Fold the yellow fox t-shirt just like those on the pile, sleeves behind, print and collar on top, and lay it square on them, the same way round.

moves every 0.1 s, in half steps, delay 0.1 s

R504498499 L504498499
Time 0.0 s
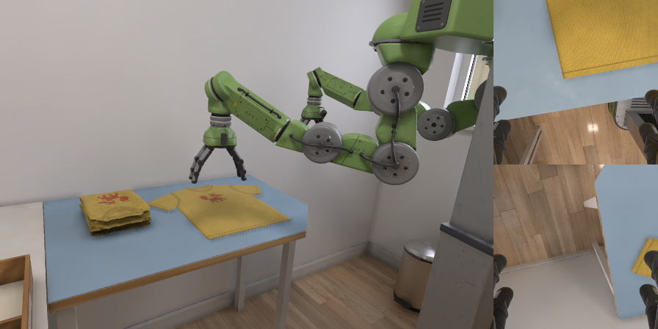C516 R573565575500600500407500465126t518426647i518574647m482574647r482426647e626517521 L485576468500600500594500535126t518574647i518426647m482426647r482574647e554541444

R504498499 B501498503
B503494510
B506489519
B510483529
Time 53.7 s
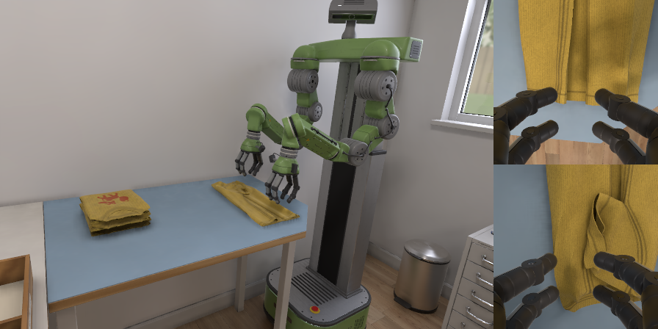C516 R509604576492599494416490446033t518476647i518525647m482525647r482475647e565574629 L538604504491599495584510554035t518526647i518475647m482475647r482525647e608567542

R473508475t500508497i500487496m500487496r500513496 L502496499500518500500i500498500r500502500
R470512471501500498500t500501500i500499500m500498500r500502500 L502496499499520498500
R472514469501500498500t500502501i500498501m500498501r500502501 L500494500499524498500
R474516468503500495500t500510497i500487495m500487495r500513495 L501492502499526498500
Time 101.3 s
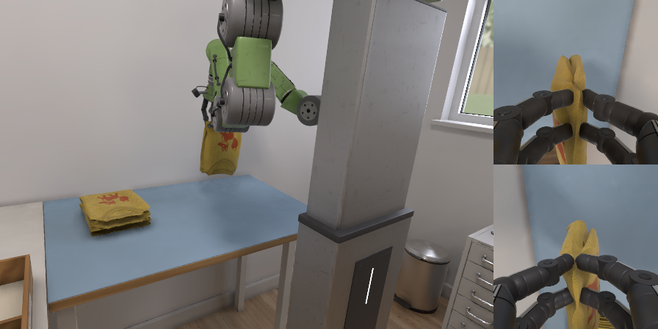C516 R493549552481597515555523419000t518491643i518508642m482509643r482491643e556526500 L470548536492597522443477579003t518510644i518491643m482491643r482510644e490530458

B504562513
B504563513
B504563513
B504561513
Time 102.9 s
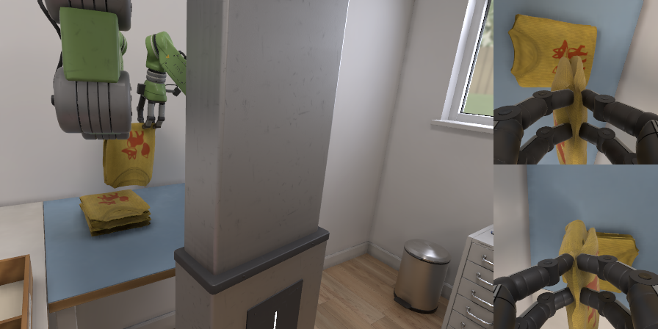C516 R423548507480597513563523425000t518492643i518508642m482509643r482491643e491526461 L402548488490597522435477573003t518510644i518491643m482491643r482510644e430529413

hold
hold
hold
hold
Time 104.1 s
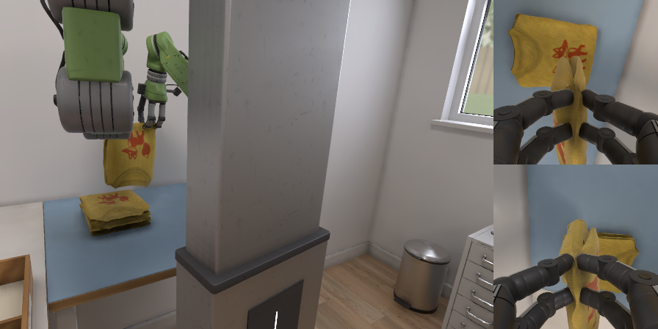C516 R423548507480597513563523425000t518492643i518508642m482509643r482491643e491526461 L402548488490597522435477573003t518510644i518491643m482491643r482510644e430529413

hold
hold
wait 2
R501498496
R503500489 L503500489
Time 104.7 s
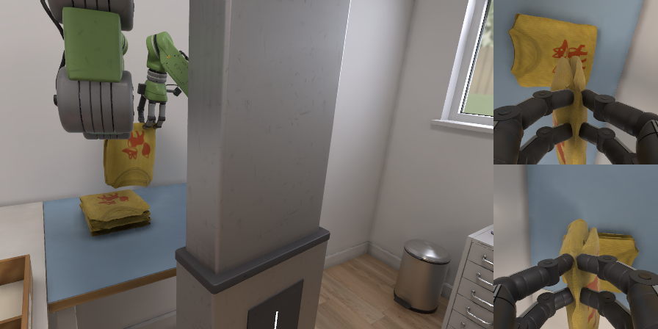C516 R423548507480597513563523425000t518492643i518508642m482509643r482491643e491526461 L402548488490597522435477573003t518510644i518491643m482491643r482510644e430529413

R504502480 L504500480
R506502473499502498500e503506495 L504502474499502498500e506494477
R507500467498502499500 L505502469498502499500
R506502465 L504504465498502499500
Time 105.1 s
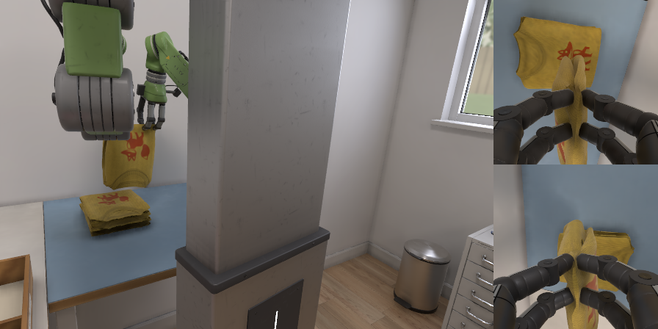C516 R424549503481597512562522425000t518492643i518508642m482509643r482491643e492527460 L402549484491597521436478574003t518510644i518491643m482491643r482510644e431529410

R507504462498500499500 L505506463
R507504460497502497500 L505504463498502499500
R507504460 L505504463
R508504458498502499500 L507504460497502497500
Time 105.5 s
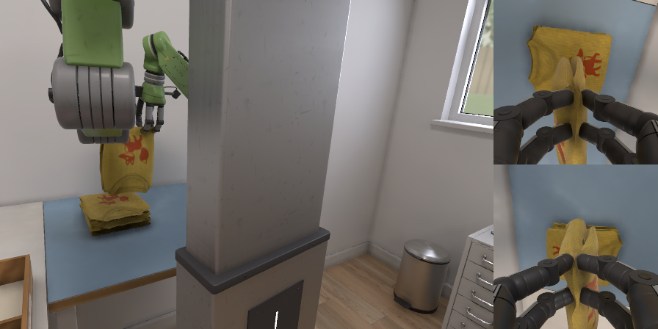C516 R425550494482598511562520424000t518492643i518508642m482509643r482491643e495528456 L403550476492598520437480575003t518510644i518491643m482491643r482510644e433530403

R509506455 L506504458
R507506456498502499500 L506504456498502499500
R508504458497502497500 L508506458496502499500
R508504458 L507506460495502497500
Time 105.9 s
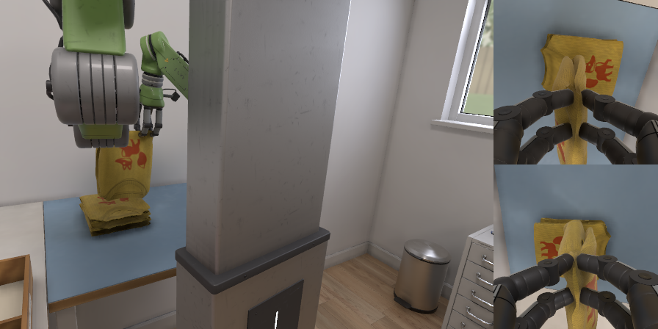C516 R427551485483598510561518423000t518492643i518508642m482509643r482491643e498529453 L405551467494598519438482576003t518510644i518491643m482491643r482510644e435530396

R508506458498502499500 L505506461
R507504460498502499500 L505506463498502499500
R507504462 L506504465498502499500
R508504466498500499500 L506504465
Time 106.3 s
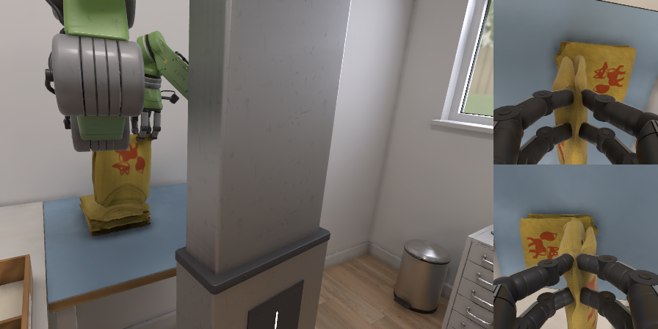C516 R428552476484598509560516422000t518492643i518508642m482509643r482491643e501530450 L406553459496598517439484577003t518510644i518491643m482491643r482510644e438530389

R507504469497502497500 L505504469498502499500
R506502473 L504504474
R504502478 L504502478498500499500
R502500487 L504500486
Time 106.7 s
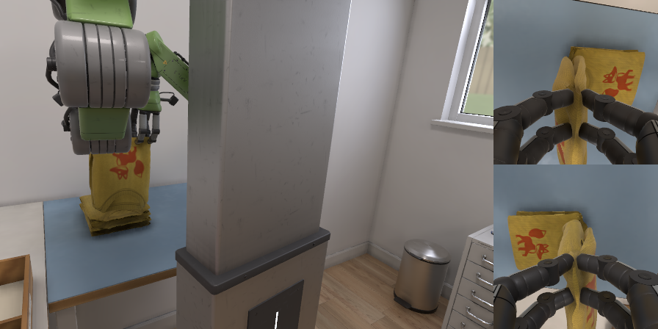C516 R430553470486599508559515421000t518492643i518508642m482509643r482491643e503530448 L406554453497599516439485578003t518510644i518491643m482491643r482510644e440530384

hold
L502500499
hold
hold
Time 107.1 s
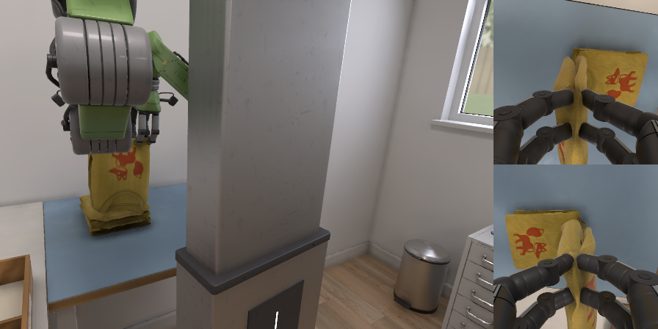C516 R430554469486599507559514421000t518492643i518508642m482509643r482491643e503530448 L407554452497599515439486578003t518510644i518491643m482491643r482510644e441529383

hold
hold
hold
hold
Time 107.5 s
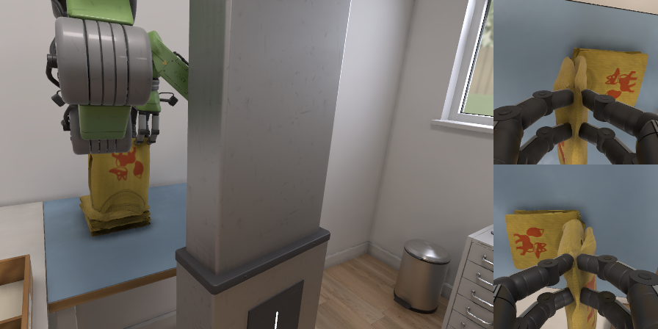C516 R430554469486599507559514421000t518492643i518508642m482509643r482491643e503530448 L407554452497599515439486578003t518510644i518491643m482491643r482510644e441529383

hold
R510506493498500501500e513496496 L510504493e500502500
R517512487 L515510487500502500500e510508484
R517514487500502500500 L515514487e509508483
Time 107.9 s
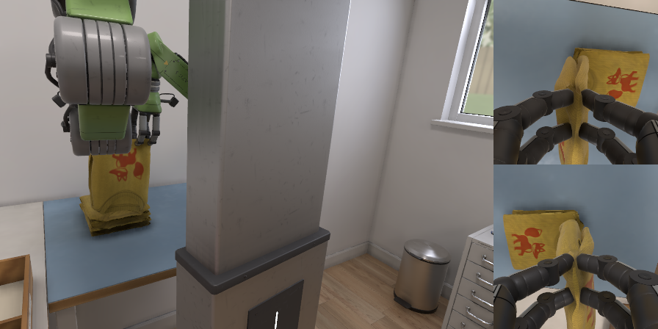C516 R431555468486599507559514421000t518492643i518508642m482509643r482491643e504529447 L408554451497599515439486578003t518510644i518491643m482491643r482510644e441530383

R512514490 L512514492
R506518500498502499500 L505516503498502501500
R499520509 L499520511498502499500
R494520514498502499500e493504504 L494522514497502497500
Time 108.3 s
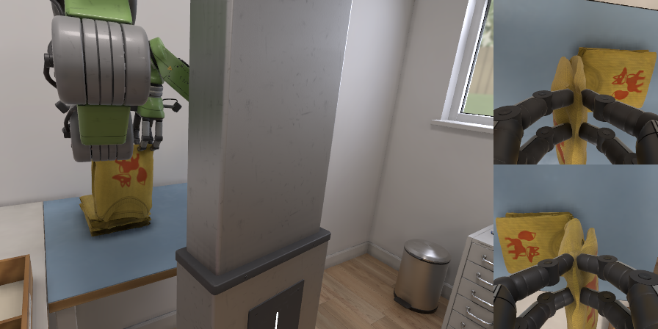C516 R433558467487599506558513420000t518492643i518508642m482509643r482492643e507532447 L409558450497599515440487579003t518510644i518491643m482491643r482510644e442532380

R489516518498500499500e489496505 L489518518
R487516519497500497500m500463474 L486516521498500499500e489500520
R487514521497500497500 L486512521498500499500e488496522
R486512521498500499500 L486512521498500499500e487498525
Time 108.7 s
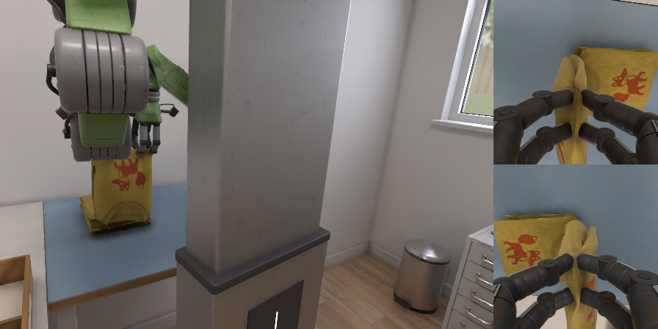C516 R430562472489599504558510419000t518492643i518508642m482509643r482492643e504532448 L406562455499599512441490580003t518510644i518491643m482491643r482510644e440533385

R486512521498500501500 L486512521498500499500
R484514522498500499500e482496510 L484512522498500499500
R484514522e483492512 L484514522
R484514522498500501500 L486516521499500498500
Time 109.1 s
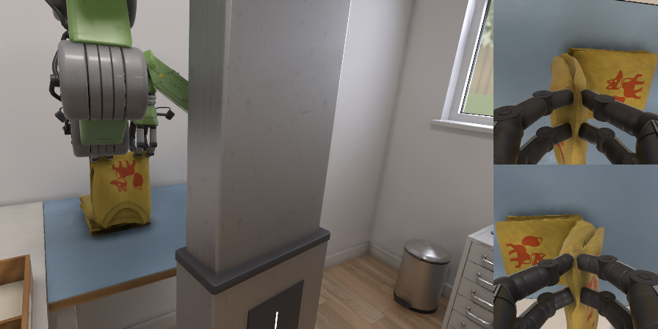C516 R426566477491600502559507419000t518492643i518508643m482509643r482492643e500532450 L403565460501600510441493580003t518510644i518491643m482491643r482509644e437532390

R486516521498500501500 L486516521499500498500
R486514521498500499500 L484514522498500499500
R486516521 L484516522e487496521
R484516522 L486516521e489494518
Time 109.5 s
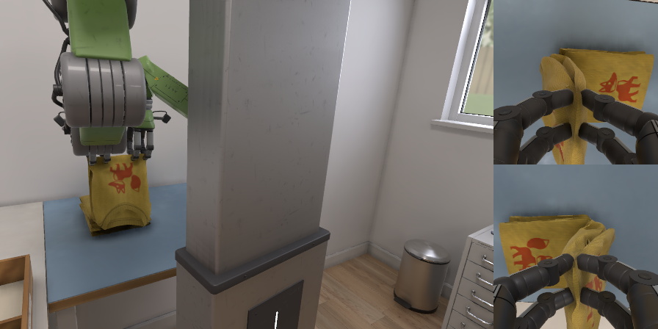C516 R422569481492600500559505419000t518492643i518508643m482509643r482492643e495532453 L399569465503600508441495580003t518510644i518491643m482491643r482509644e433533396

R486518521498500501500 L485516519499500498500m500538473e487498521
R487518521498500499500 L485516519e486504523
R487516519 L487516519
R487516519500500500500 L487516519498500501500t500472482
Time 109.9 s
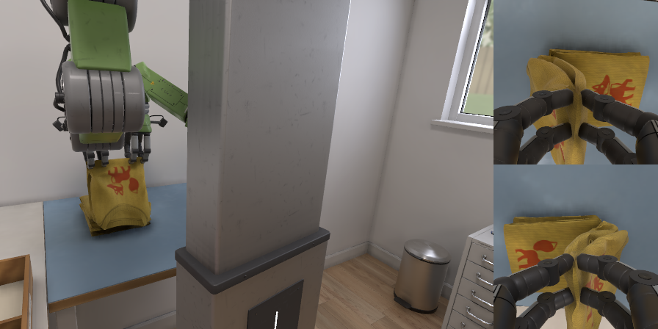C516 R419574486493600498559503419000t518492643i518508643m482509643r482492643e491533456 L395573469504600507441497580003t518510644i518491643m482491643r482509644e430533400

R487516519500500500500 L486516517498500499500
R488516516498500499500 L488518516
R488516516 L488516516500500500500
R490516516 L490516516
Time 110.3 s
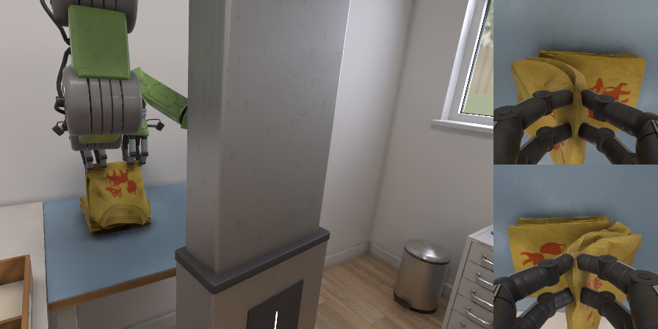C516 R415578490494600497559501419000t518492643i518508643m482509643r482492643e487534459 L392578473505600505441499580003t518510644i518491643m482491643r482509644e427534405

R490516514500500500500 L490514514500500500500
R490514514 L491514513
R491514513498500501500 L491514513500500500500
R493512511 L493512511
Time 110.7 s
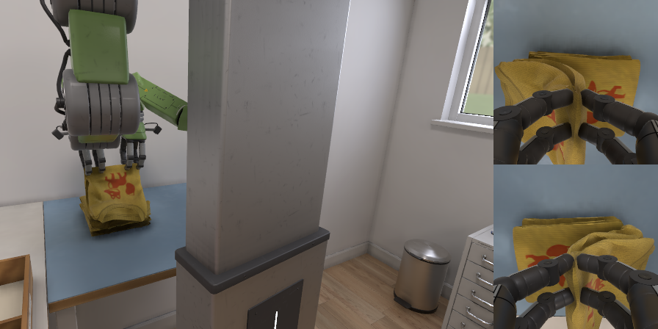C516 R412581494494600496559500419000t518492643i518508643m482509643r482492643e484534461 L390581477505600505441499581003t518510644i518491643m482491643r482509644e425534408

R494510508500500500500 L492510509500500500500
R497506505
L500500500500500500500
hold
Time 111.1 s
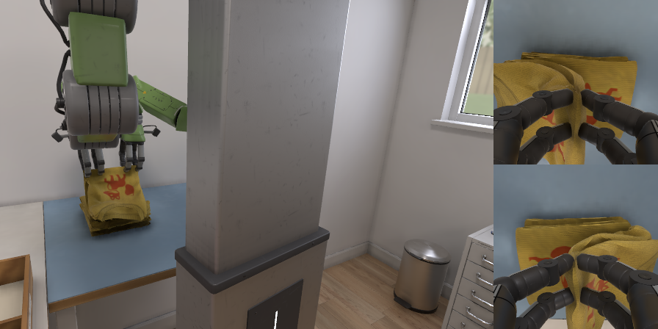C516 R411583496495600495559499419000t518492643i518508643m482509643r482492643e482534463 L388583479506600504441500580003t518510644i518491643m482491643r482509644e424534411

hold
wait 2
L502498499
hold
R501496498e499502502 Le497506505
